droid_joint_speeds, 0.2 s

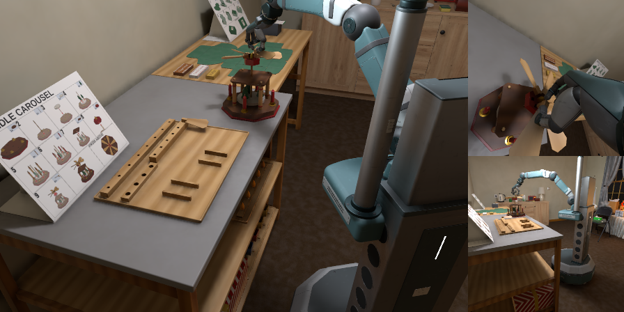R joints -23 35 59 52 -4, 686 278 1011, -2 -6 -100, 89 44 -5, 8, tips 18 30 107, 18 61 109, 7 45 63. Torso joints 474. Base. Camera -701 617 1486, 82 -15 -56, -18 -98 -1

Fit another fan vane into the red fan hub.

[0.00, 0.03, -0.03, 0.03, -0.02, 1.00, 0.000, 0.000, 0.000, 0.000, 0.000, 0.000, 0.000, 0.000, 0.000, 0.000, 0.000, 0.000, 0.00]
